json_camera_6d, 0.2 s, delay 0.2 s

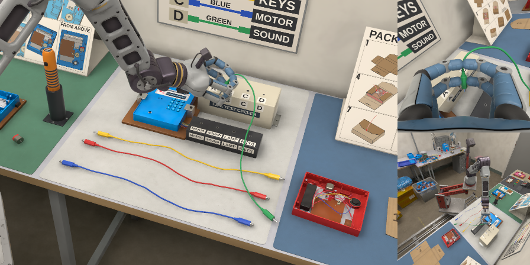R 82 -127 1339, 83 4 55, 31 78 -54, 0, tips 18 -7 130, 18 6 130, -18 12 130, -18 -12 130. Base. Camera 945, 6 -74 -67
{"arm": {"position": [0.082, -0.127, 1.339], "rotation": [0.456, -0.619, -0.640, 0.314, 0.784, -0.535], "gripper": 0.000, "thumb": [0.018, -0.007, 0.130], "index": [0.018, 0.006, 0.130], "middle": [-0.018, 0.012, 0.130], "ring": [-0.018, -0.012, 0.130]}, "base": [0.000, 0.000, 0.000]}

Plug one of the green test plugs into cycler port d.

{"arm": {"position": [0.150, -0.153, 1.360], "rotation": [0.174, -0.721, -0.671, 0.302, 0.687, -0.661], "gripper": 0.000, "thumb": [0.018, -0.003, 0.128], "index": [0.018, -0.002, 0.126], "middle": [-0.018, 0.005, 0.127], "ring": [-0.018, -0.004, 0.126]}, "base": [0.000, 0.000, 0.000]}
